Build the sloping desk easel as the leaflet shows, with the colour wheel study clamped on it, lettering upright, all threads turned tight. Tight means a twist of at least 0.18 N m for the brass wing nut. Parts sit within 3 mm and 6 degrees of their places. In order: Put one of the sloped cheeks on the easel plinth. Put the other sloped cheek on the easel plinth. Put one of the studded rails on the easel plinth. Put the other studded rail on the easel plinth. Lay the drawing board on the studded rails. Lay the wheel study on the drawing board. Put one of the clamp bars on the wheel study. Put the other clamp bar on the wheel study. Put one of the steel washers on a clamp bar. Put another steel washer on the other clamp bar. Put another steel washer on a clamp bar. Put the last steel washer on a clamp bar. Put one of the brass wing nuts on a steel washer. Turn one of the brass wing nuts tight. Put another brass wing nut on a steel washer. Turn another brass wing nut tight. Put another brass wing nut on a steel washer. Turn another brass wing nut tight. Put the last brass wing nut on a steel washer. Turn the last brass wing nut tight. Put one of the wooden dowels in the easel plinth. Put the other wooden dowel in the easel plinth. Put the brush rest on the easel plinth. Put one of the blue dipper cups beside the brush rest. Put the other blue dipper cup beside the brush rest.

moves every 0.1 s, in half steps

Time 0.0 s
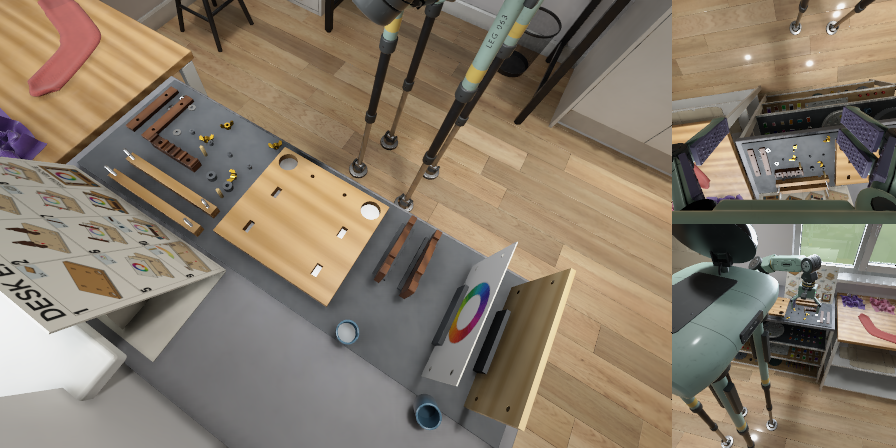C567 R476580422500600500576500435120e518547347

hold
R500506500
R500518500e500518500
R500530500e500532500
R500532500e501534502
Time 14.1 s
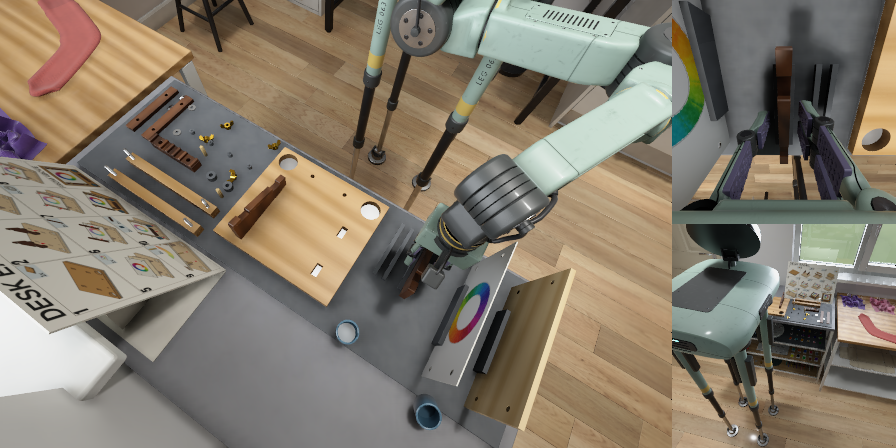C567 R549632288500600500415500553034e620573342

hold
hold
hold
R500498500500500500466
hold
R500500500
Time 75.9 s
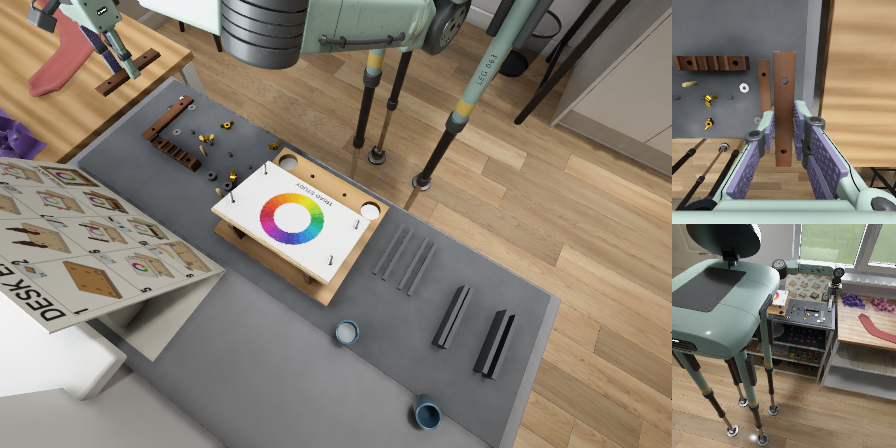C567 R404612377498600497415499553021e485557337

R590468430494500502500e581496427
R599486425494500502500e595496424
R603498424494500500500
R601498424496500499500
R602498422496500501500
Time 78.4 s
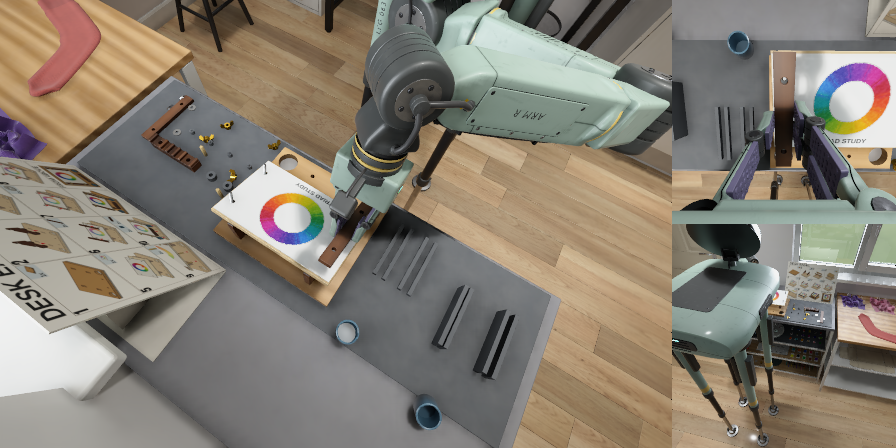C567 R512610294487597478415500553021e605575325

hold
R499512498
R496522495499500503500
R496524495
R499518496
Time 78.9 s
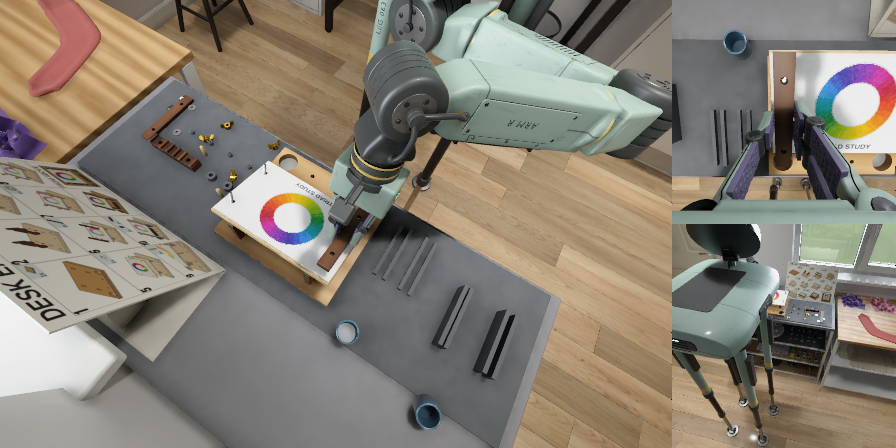C567 R511614294486596478415500553021e606577325

R499510498
hold
hold
hold
R499508498
R499516496
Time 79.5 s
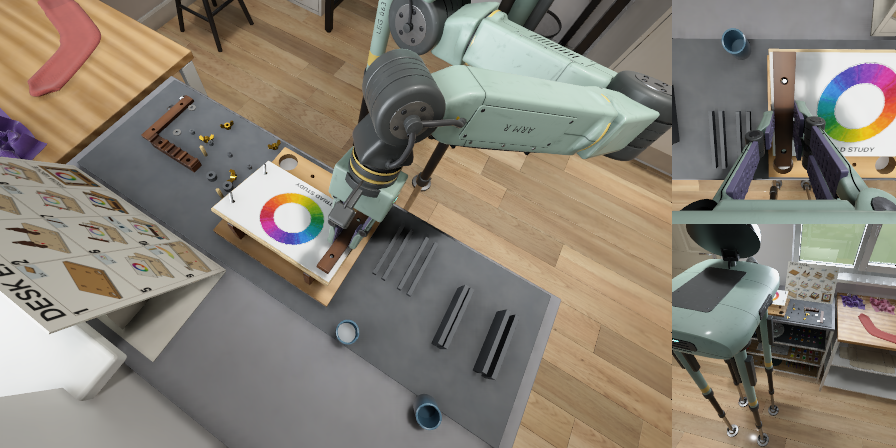C567 R511616293486596478415500553021e606578325

R496518495
R497516497
R497514497
R499512498
R499506498
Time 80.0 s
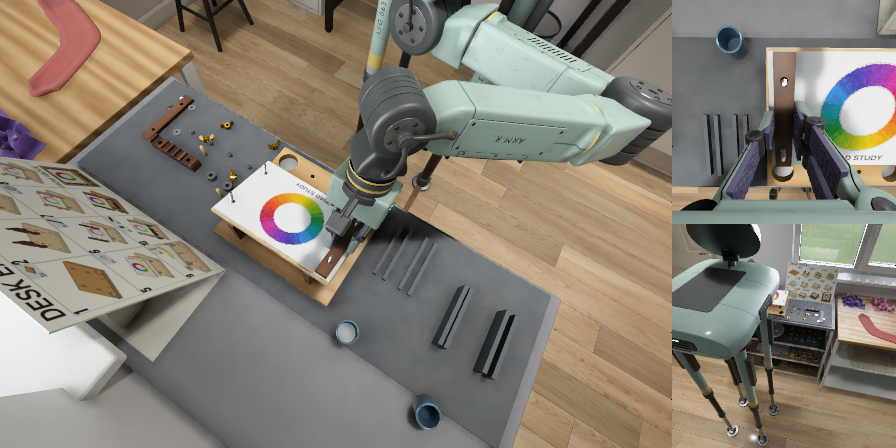C567 R511620292486596478415500553021e606580325

hold
hold
R500500500500500500511
hold
hold
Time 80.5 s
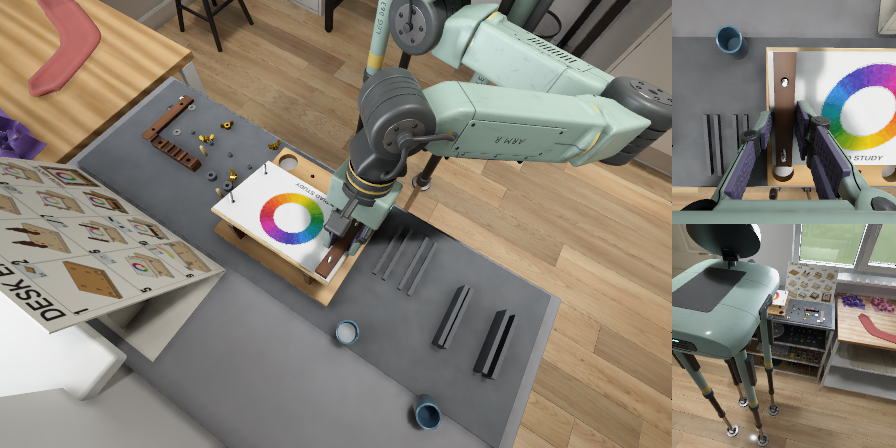C567 R511620292486596478415500553032e606580325

hold
hold
hold
R503482503
R505464509
R503452514499504498500
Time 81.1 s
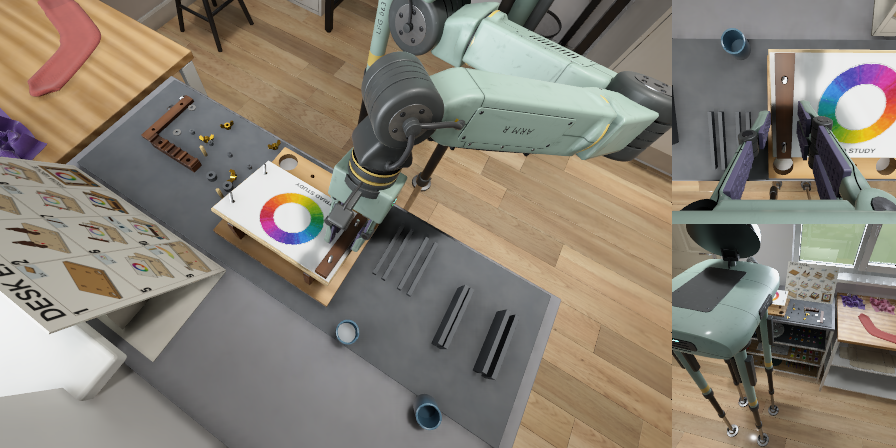C567 R511615293486596478415500553032e606578325

R494454521499510496500e490480495
R465466539497524492500
R433486558499540490500
R408498573497556486500
R401504575496566482500
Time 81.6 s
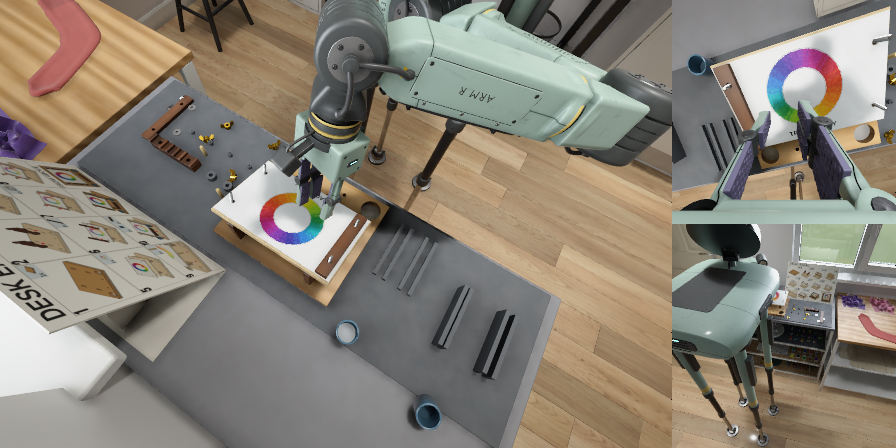C567 R497609307487597480438508578032e595572318

R399504578496576482500
R398504580498582482500
R398504580498588482500
R396504581498594482500e365496467
R399506578499596484500e364504478
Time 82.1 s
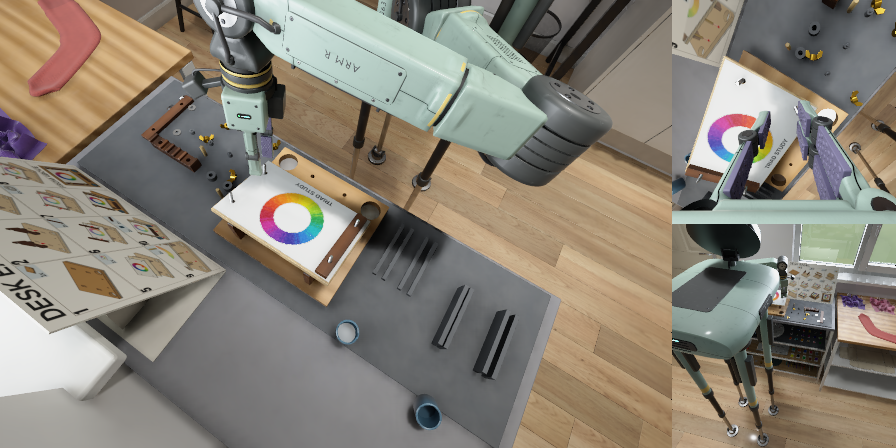C567 R470610327492599486513515598032e563567307

R398504578499598484500e361504489
R398504580499600485500e361510500
R399504578500600487500e367512511
R399504578502600487500e378484526
R398506580503600489500e380478538
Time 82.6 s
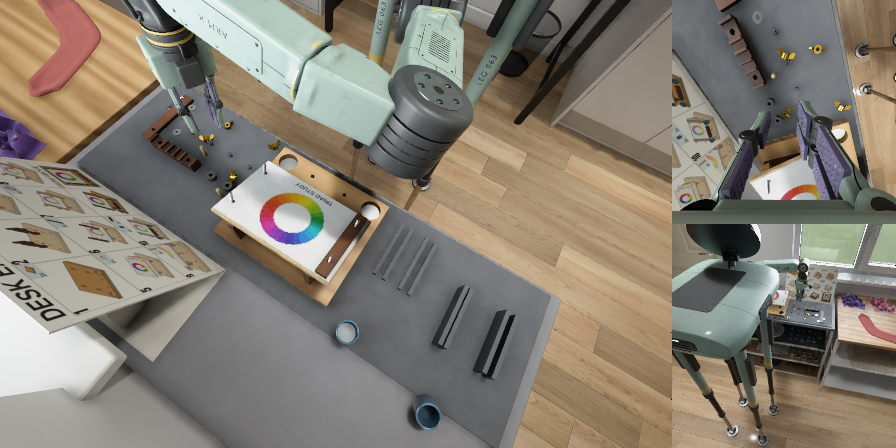C567 R443612348496600492586507550032e527567308

R399504578503594491500
R398504578504592492500
R398504578504586494500
R399508578505580496500
R415528566504570499500
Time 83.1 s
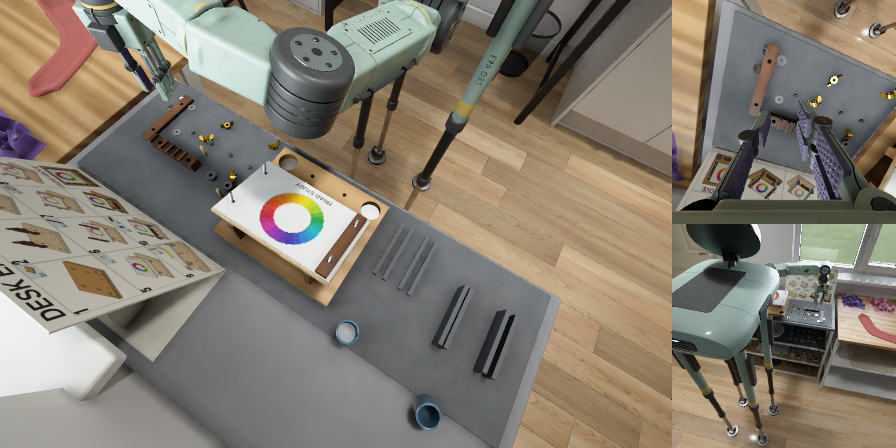C567 R417613369500600498597500474032e496568322

R432550550504560499500
R461566528504544499500
R484568509503528501500
R499560498501514502500
R501544496
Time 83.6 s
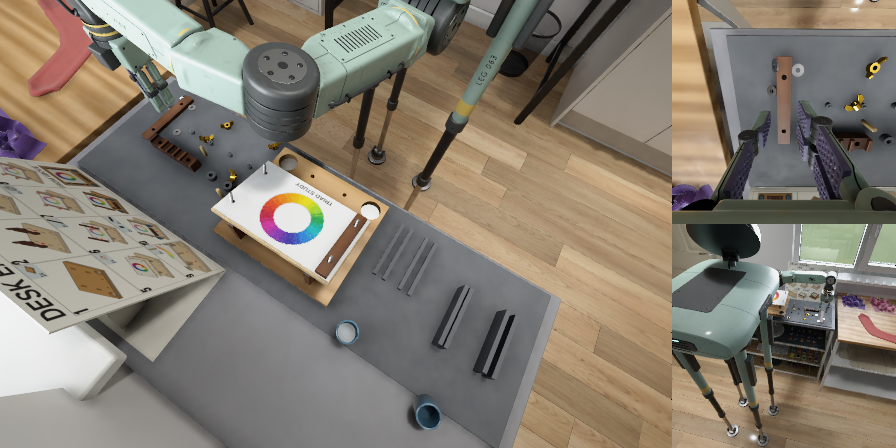C567 R410629374501600500585499447032e486577328

R501522497
hold
hold
R500500500
R500504500
R499522498
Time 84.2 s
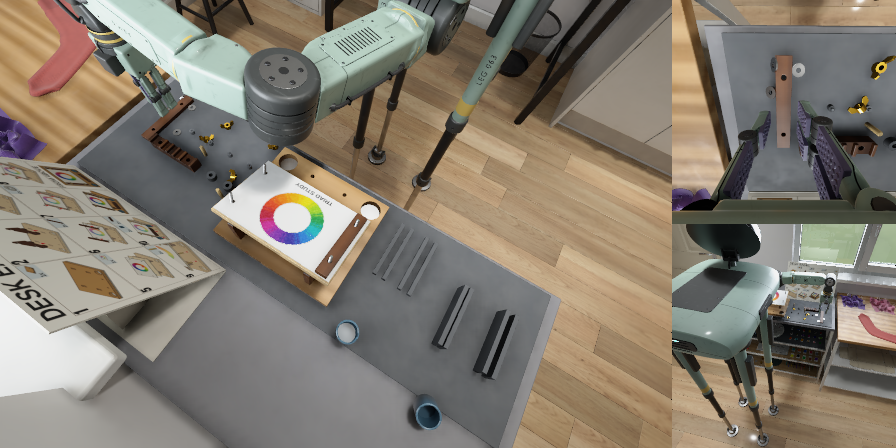C567 R410631374500600500585500447032e487579327

R497540497
R497548499
R500542500
R502528499
R500510500
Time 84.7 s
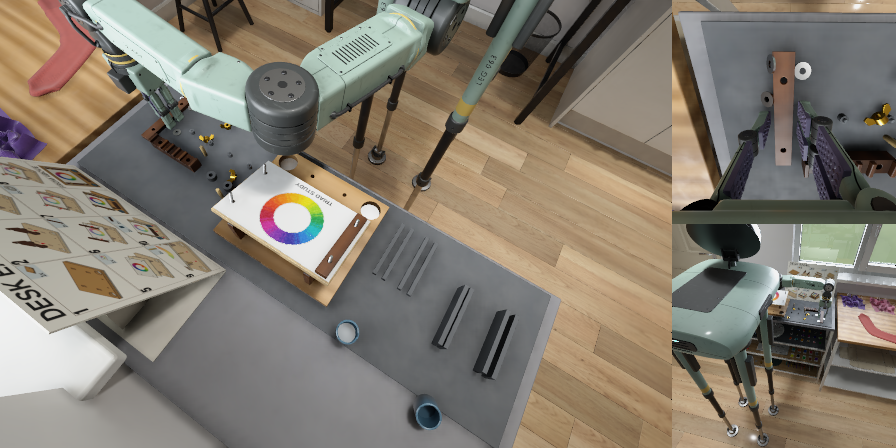C567 R410641373500600500585500447032e487584326

hold
hold
R500500500500500500468
hold
hold
hold
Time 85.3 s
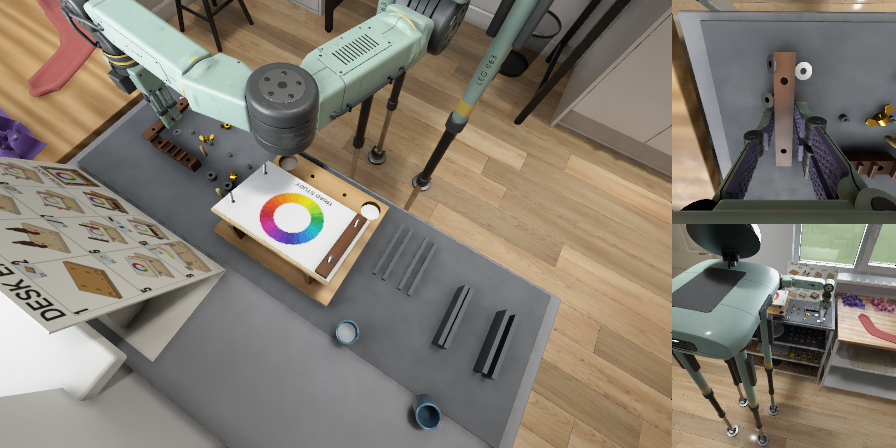C567 R410641373500600500585500447022e487584326

hold
hold
hold
hold
R502496499
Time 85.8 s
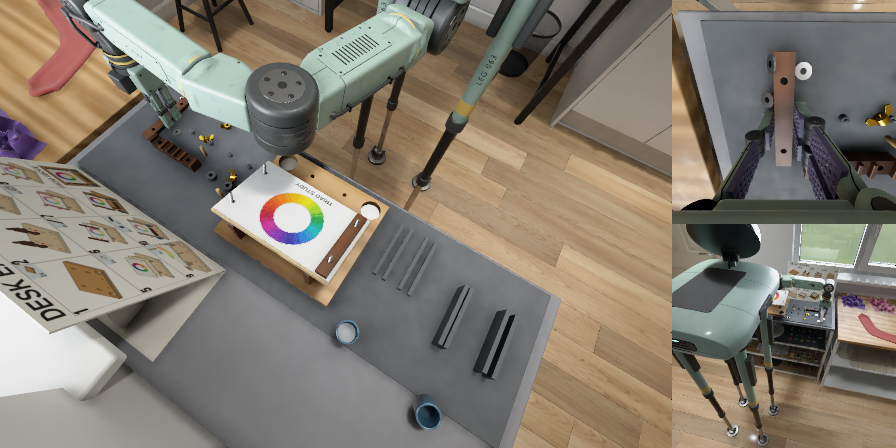C567 R410641373500600500585500447021e487584326

R510484492
R519470487
R519458487
R514450491498500501500
R505442496
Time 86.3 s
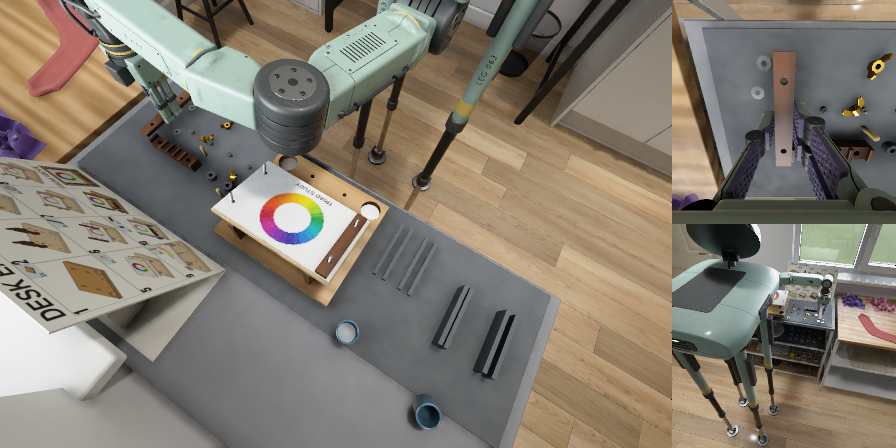C567 R413633371499600499585500447021e490579324

R501428497496500501500
R503406497495500504500
R511390490493500504500
R534394470493500504500
R560414446491500505500e559462468
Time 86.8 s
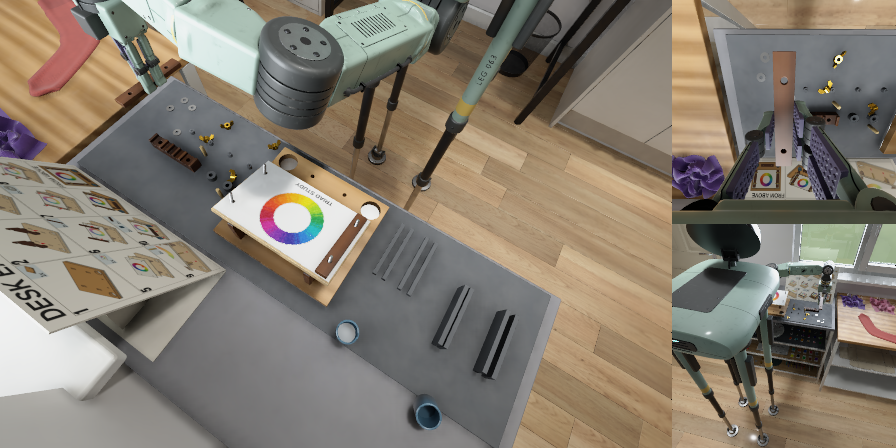C567 R417608368496600494585500447021e494566324

R582450429491500505500e584482449
R595478418491500505500e606486444
R602496413491500503500e627472449
R602500413491500503500e632476458
R600502414491500503500
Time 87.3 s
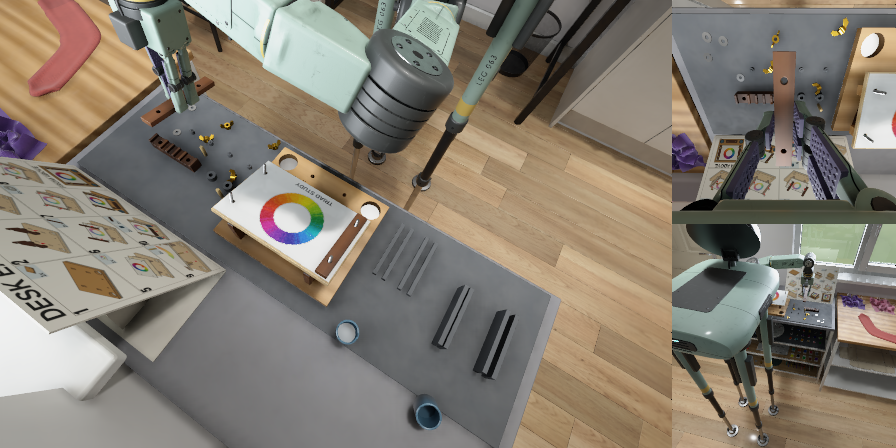C567 R440601348490599486585501447021e522560312

R601502412492500503500
R601502412492500503500
R597504417492500503500
R580518429494500502500e616504501
R559534442496500501500e593502507
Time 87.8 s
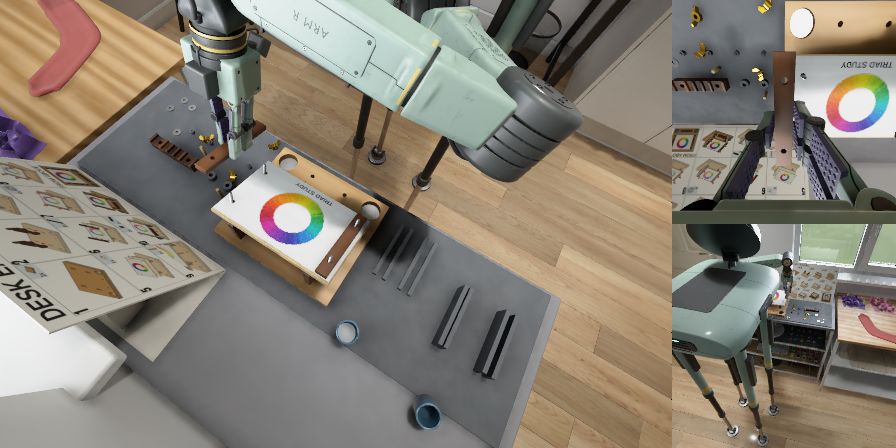C567 R466603326486597479585500447021e556564307

R528540465e550506504
R507540483498500501500e518516498
R498526494
hold
hold
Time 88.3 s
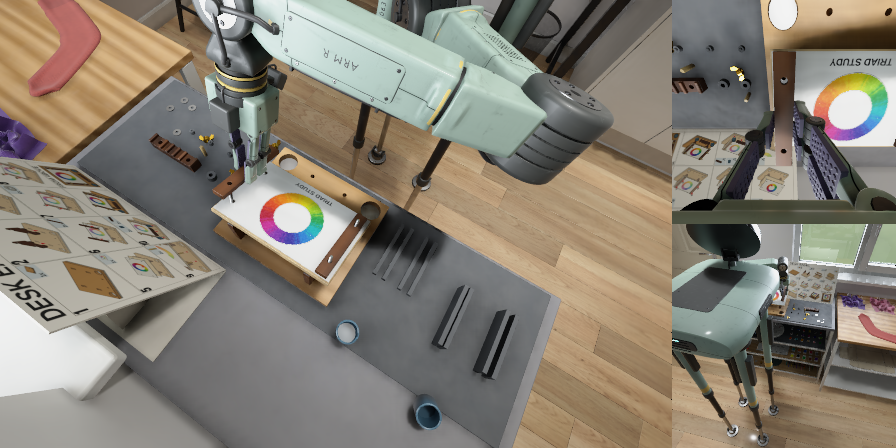C567 R469610322486597478585500447021e562566307

hold
R497510497
R496520495
R496524495
R497518497
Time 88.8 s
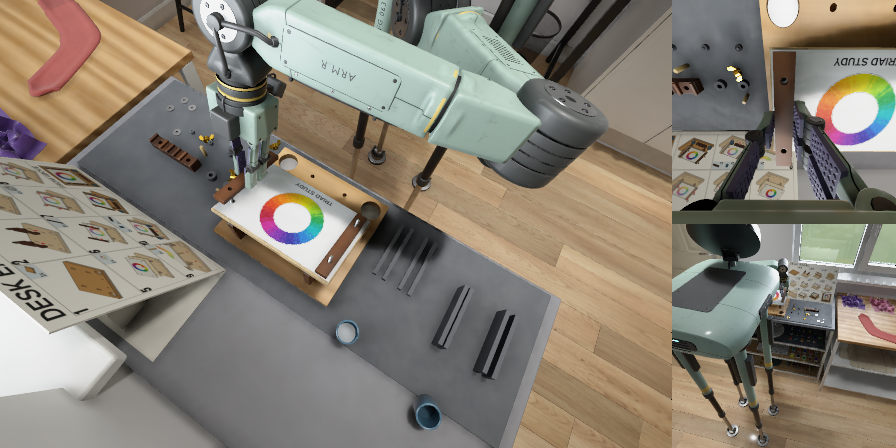C567 R468614321486597478585500447021e562567307

R497510499
hold
R500500500
hold
R500502500
R499508498
R499516496
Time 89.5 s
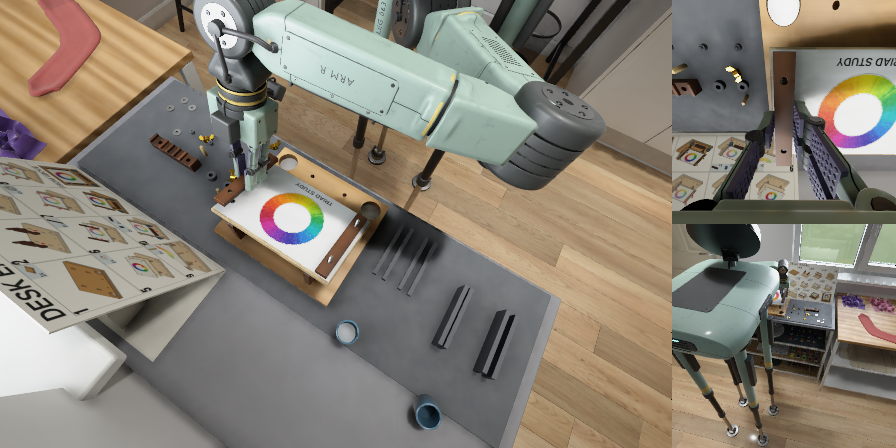C567 R468616320486597478585500447021e562568307

R496518495
R497518497
R497514497
R499510498
hold
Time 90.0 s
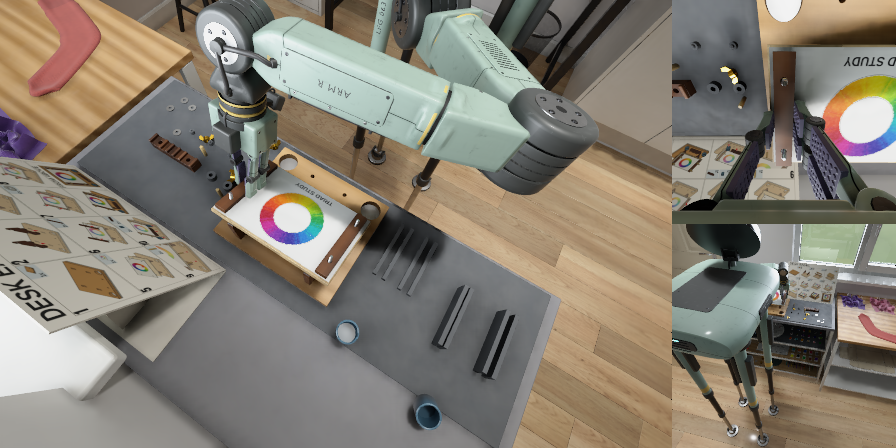C567 R467620319486597478585500447021e562570306

hold
R499502498502498499511
hold
R500500500500500500500
hold
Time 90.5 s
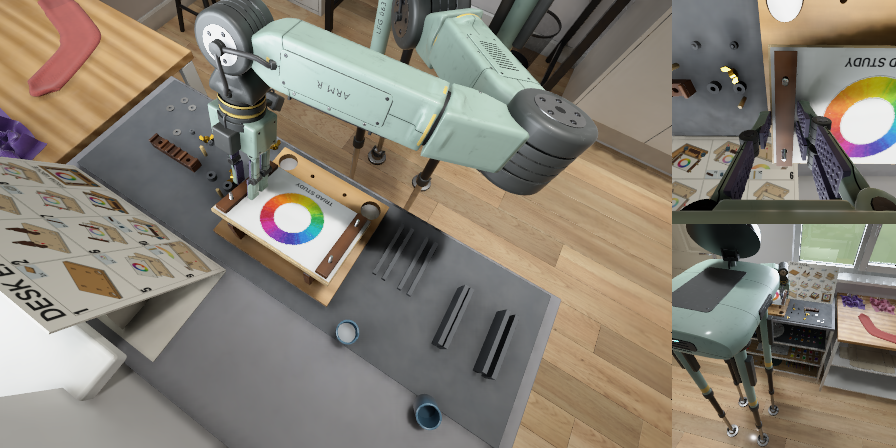C567 R467620319486597478585500447032e562570306

hold
hold
R503484503500500500468
R505466509
R503452514
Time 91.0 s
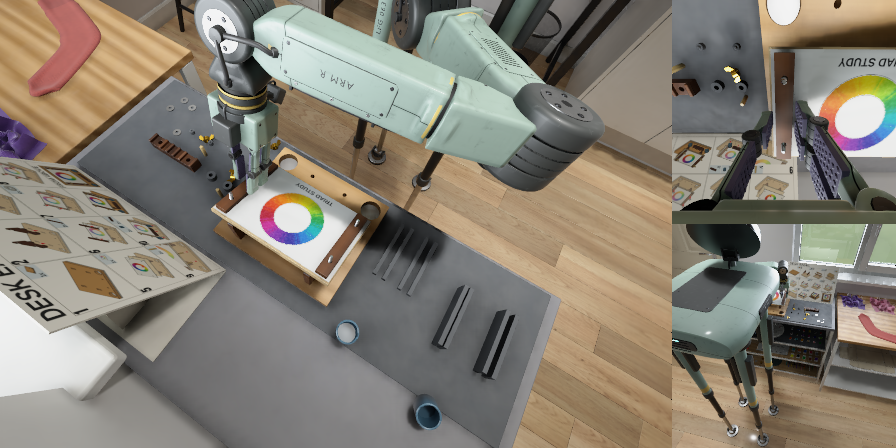C567 R468615321486597478585500447023e562569306

R497454522497500499500
R474478542494500500500
R449504568487502500500
R431524584483502499500
R425532590479502501500
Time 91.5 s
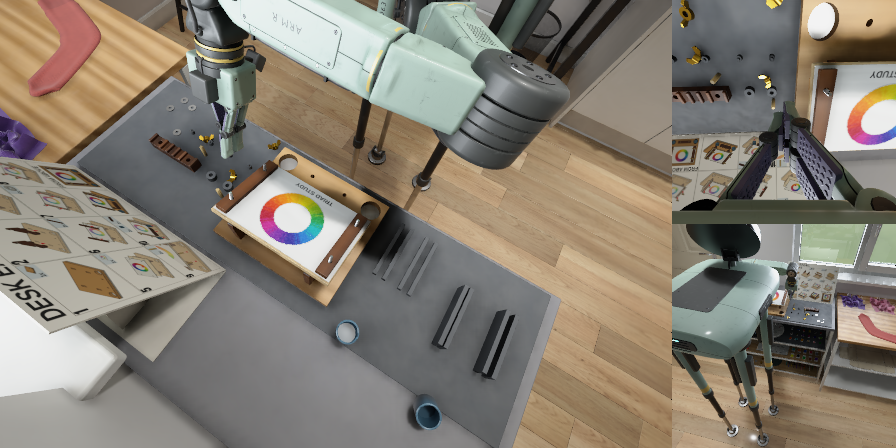C567 R457614336486594469584494446000e546560308

R422534594477504501500e352470530
R423532591475504500500e346476545
R420532594473504501500e340480564
R423532591473502501500e348490576
R423530593475504502500
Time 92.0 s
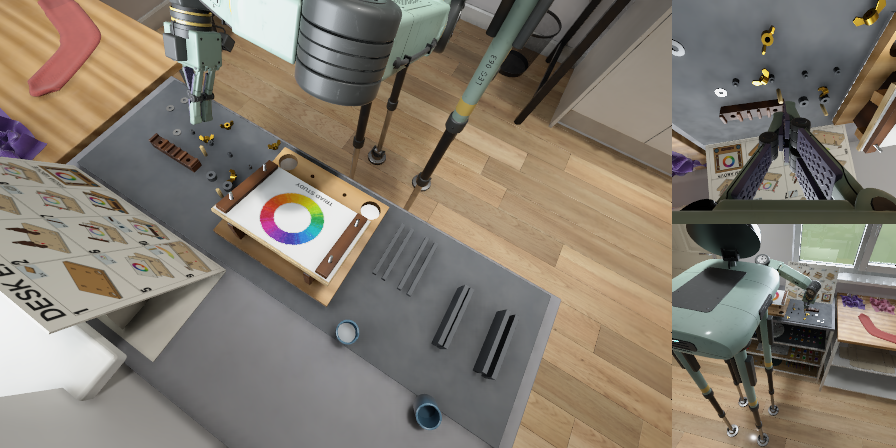C567 R436623360486584448583481447000e506554321

R422532594475504500500
R422532594477502499500
R422534594477502501500
R429534585481502500500
R440536573485504501500
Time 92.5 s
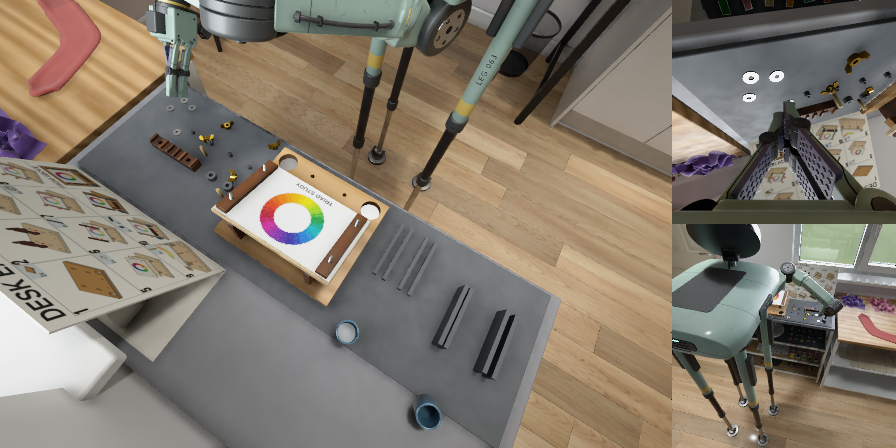C567 R417631383486572432582470451000e474559350

R461538547492502501500
R484538520496502499500
R495524504
R498510501
hold
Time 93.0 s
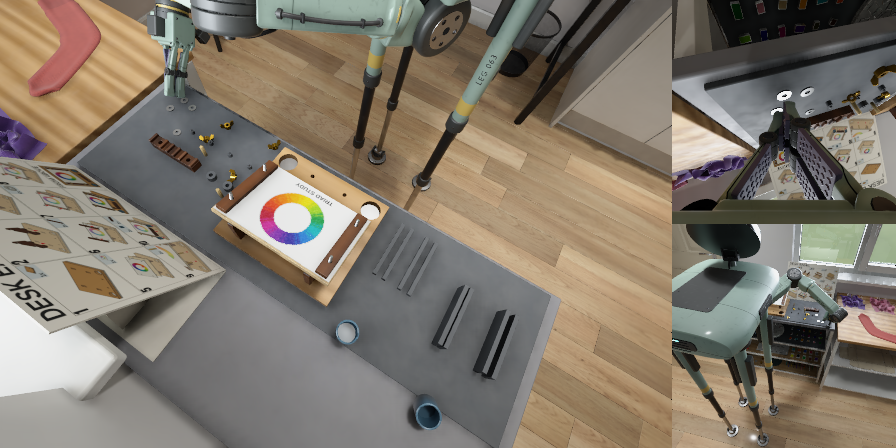C567 R413637388485570430581468451000e468565359

hold
hold
R501506497
R501512497
R501514497
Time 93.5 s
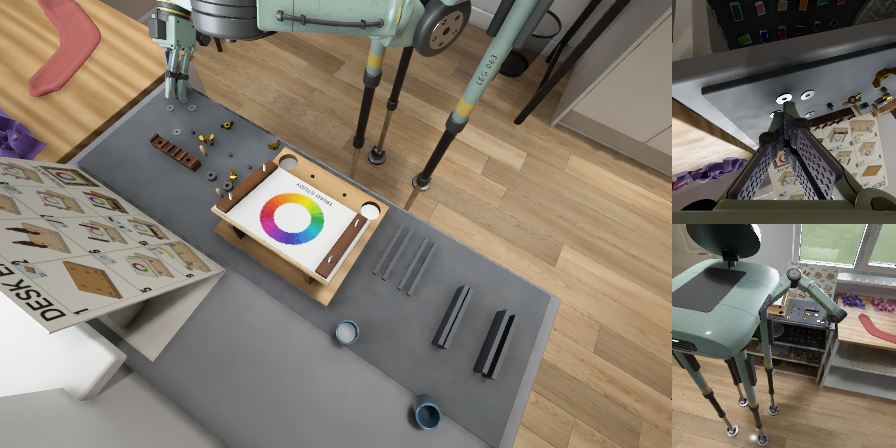C567 R413639387485570430581469451000e468565358

R500512500
hold
hold
R509504516
R519504532e494494519
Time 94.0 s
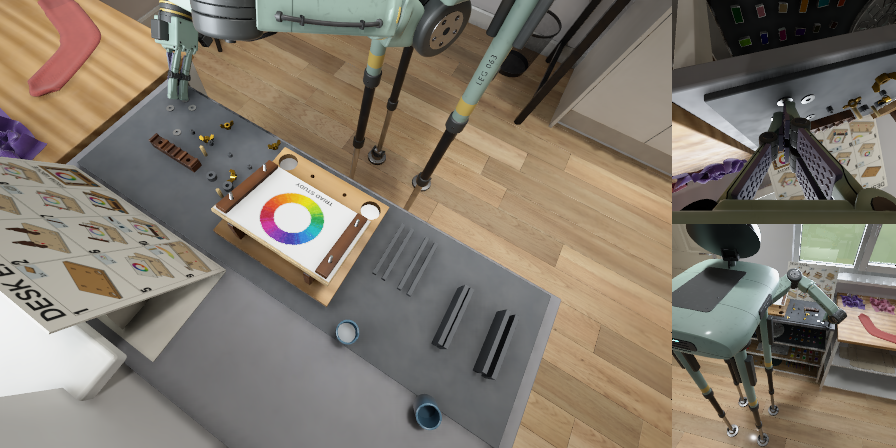C567 R414639389485570430581469451000e467566359

R521504539e495480529
R519504532
R513504519
hold
hold
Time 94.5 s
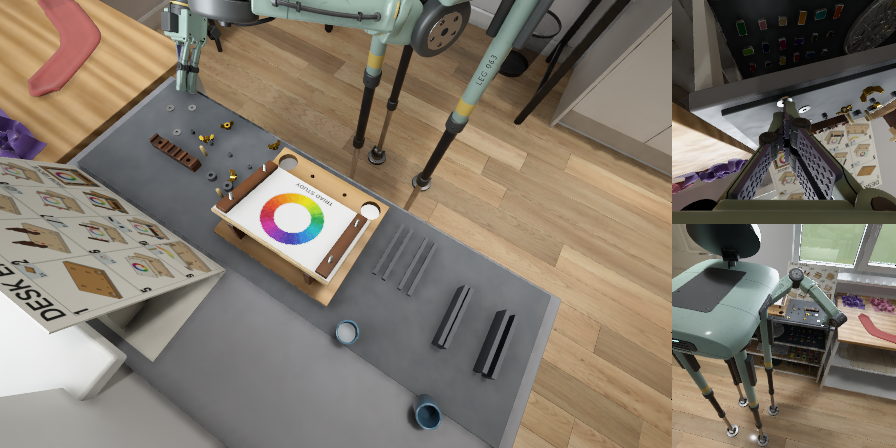C567 R417639394485570430581469451000e466563363

hold
R501498502509490508524
R501492502516480518500
R501490502527464531500
R502490499535450541500
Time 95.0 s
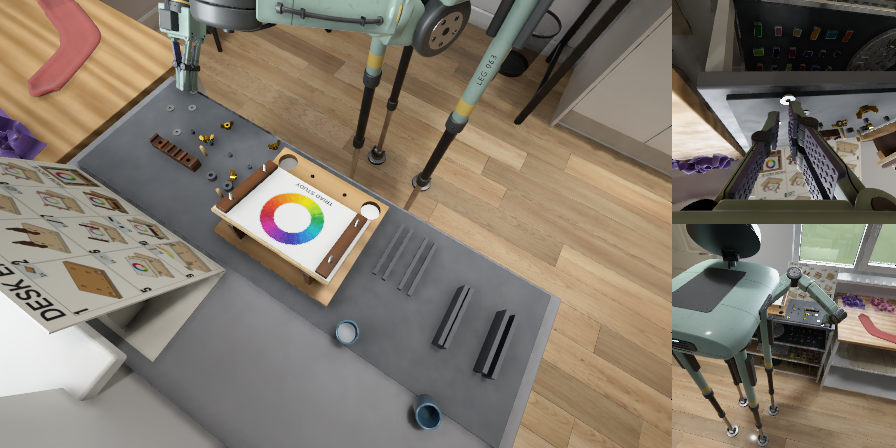C567 R418638395485577437593489464015e468563360

R504494501540438544500
R506496500542432543500
R507498502543426540500
R508498499544424536500
R509500501542424530500
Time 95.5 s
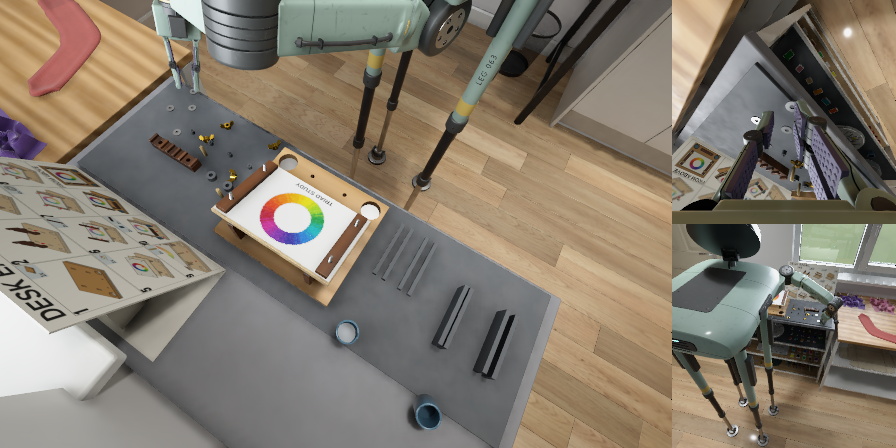C567 R419637395487591461592526531024e475565346

R509502501540422527500
R507506502539426521500
R504508501533436516500
R503510501524452509500
R500510500515468506500
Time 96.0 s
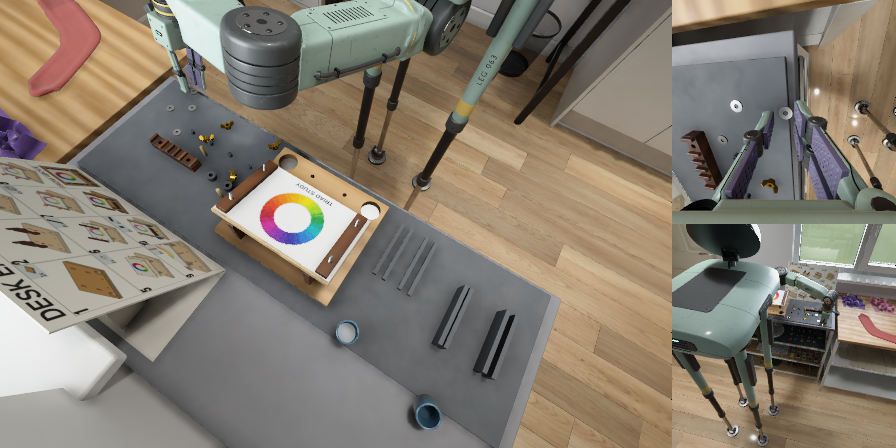C567 R421639396489598482556521580024e481571335

R500508500507484502500
hold
hold
hold
R498508501
R498514501
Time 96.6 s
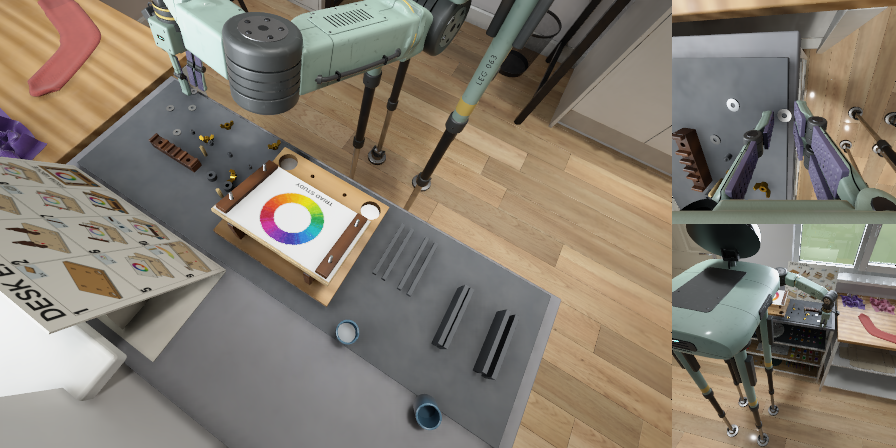C567 R421640396489598483552520583024e481572334

R499514503
R498510501
R500508500
R500510500
hold
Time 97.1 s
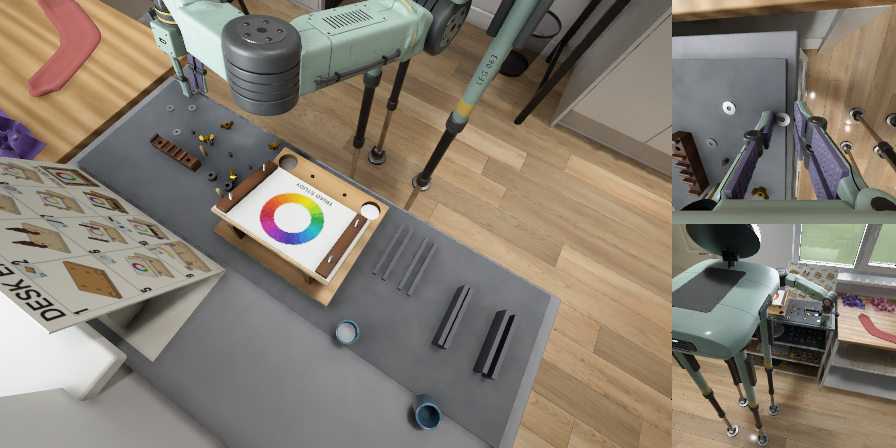C567 R421642396489598483552521583024e481573334

R500510500502500499500
hold
hold
R499510496501500497490
hold
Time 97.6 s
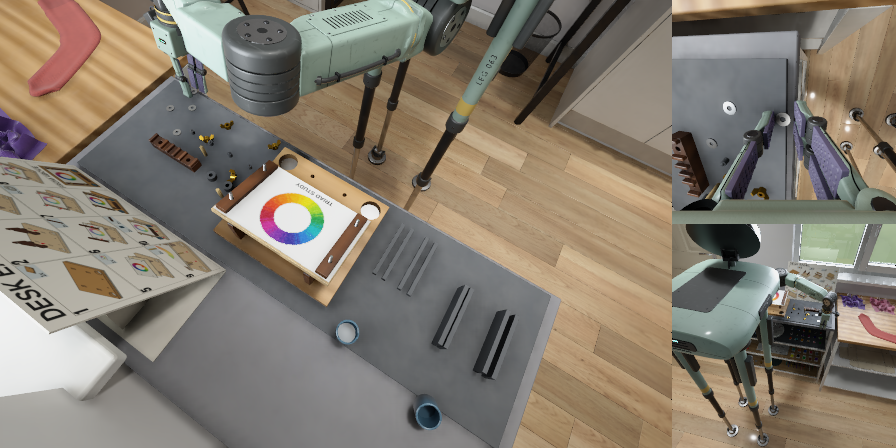C567 R420642396489598483552520583024e481573334

R498510494
R498508494
hold
R499508498
hold
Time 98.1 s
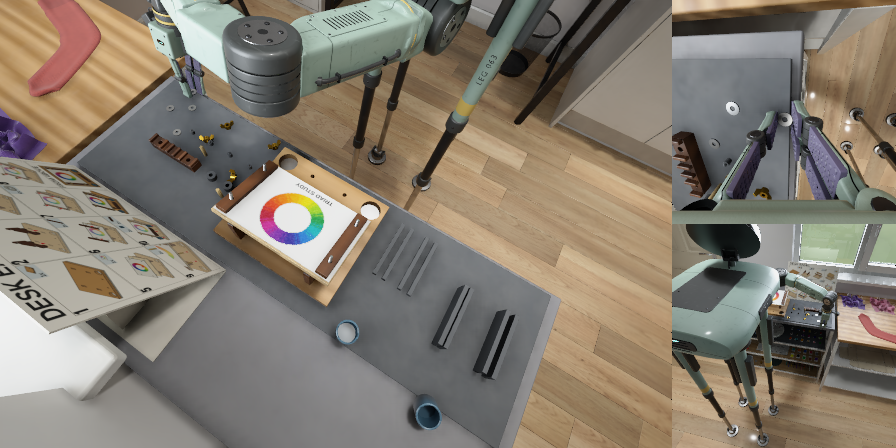C567 R420642395489598483552520583016e481573334

hold
hold
hold
R500502500
R501492497
R501478491500494500500
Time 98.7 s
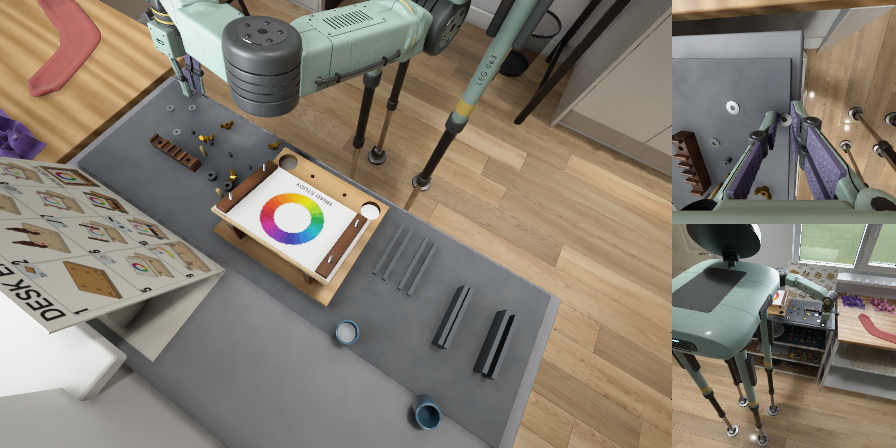C567 R420641395490598483552520583015e481573334

R504466480500488500500
R508466455502476499500
R512476429502466499500
R514482415500460500500
R513484413500458500500
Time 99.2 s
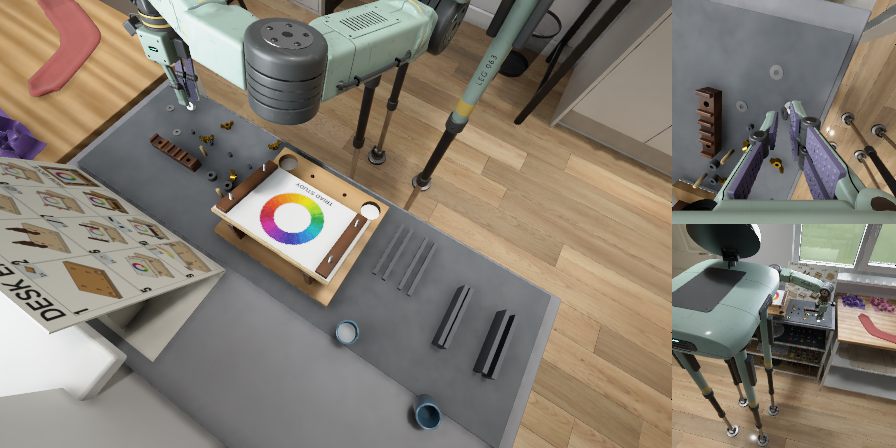C567 R423634379494598482528519594014e489569328

R513486413500458500500
R513492418499462498500
R510502446497476499500
R503506478
hold
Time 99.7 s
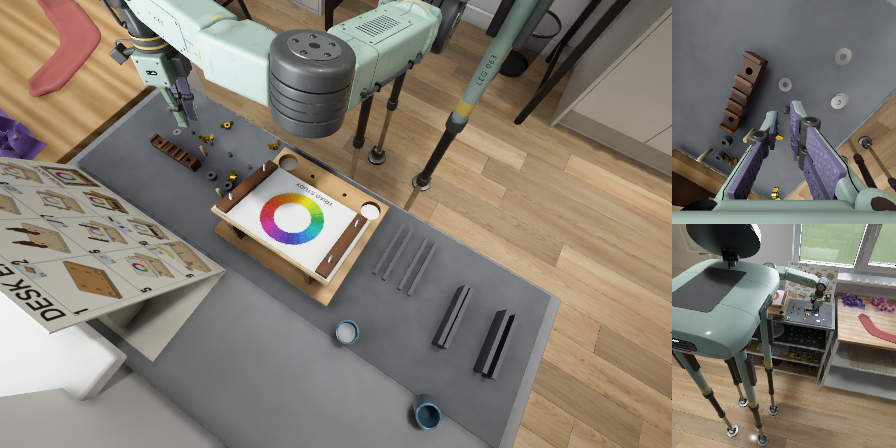C567 R425633365499598480506520598014e497567322

R499500503500500500500
hold
R500500500500500500486
R500490500497506499500
R500474500495516497500
R497470509490536495500
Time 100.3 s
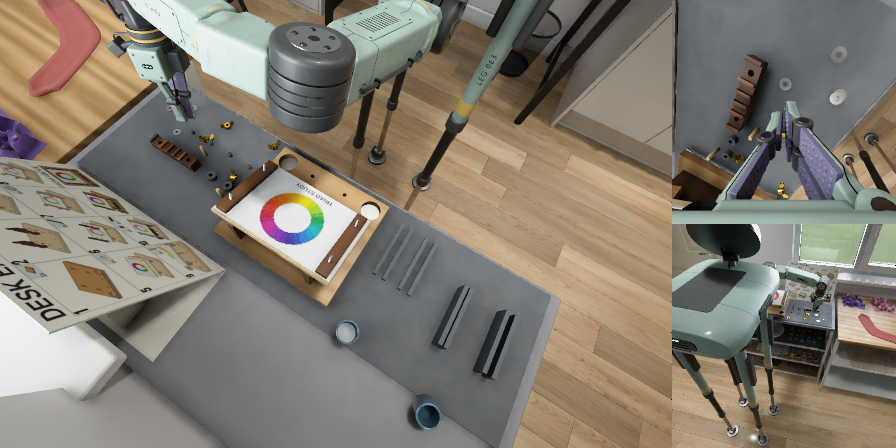C567 R425629366498598478514522597000e497566322

R494480519482560489500
R490494527475580483500
R489504529472588478500
R489508529470590472500
R490510527468588468500
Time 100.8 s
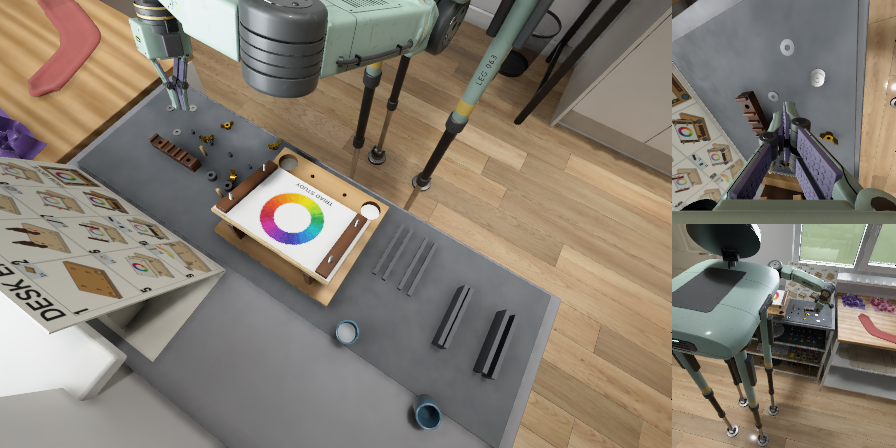C567 R422629373493591459579530554000e488561331

R490508527466588463500
R492508526466584461500
R490510527465582457500
R490510527463580453500
R492516526465572453500
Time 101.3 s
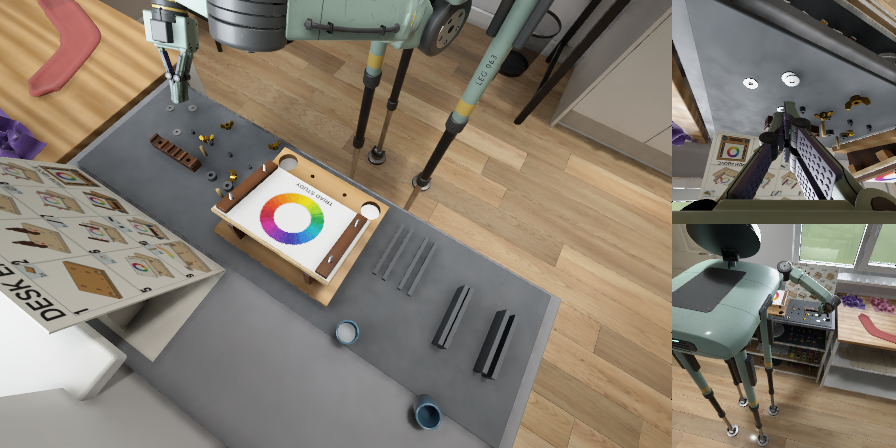C567 R420632379487578439598499478000e478558345

R493522523468564454500
R494526515472550461500
R496524508483532474500
R499518503491518486500
R500508500
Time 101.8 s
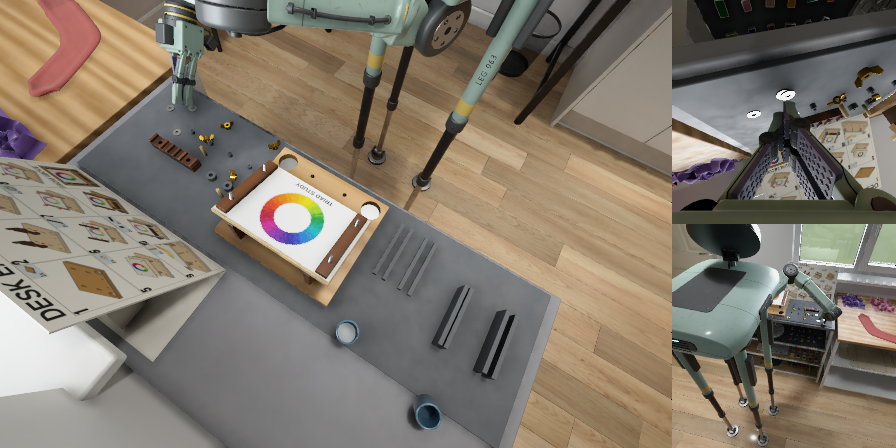C567 R419637382484570430581469451000e472560354

hold
hold
R504500494
R507502489
hold
hold
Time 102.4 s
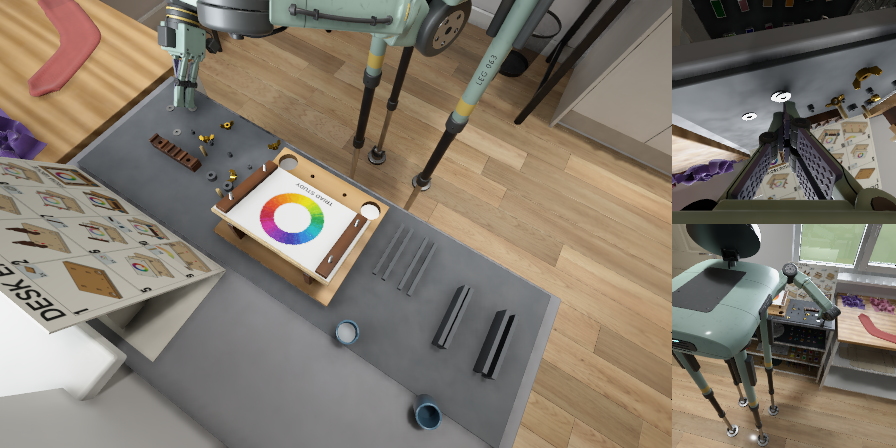C567 R420638381484570430581469451000e473560352

hold
R499504496499500498500
R497510492
R498512494
R499510498
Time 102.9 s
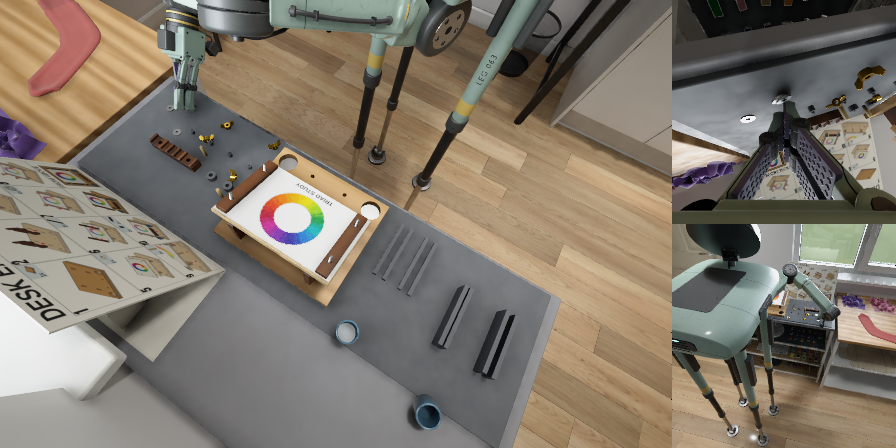C567 R419639380485570430581468451000e472560352

R498510501
hold
hold
R499510498
R504510505
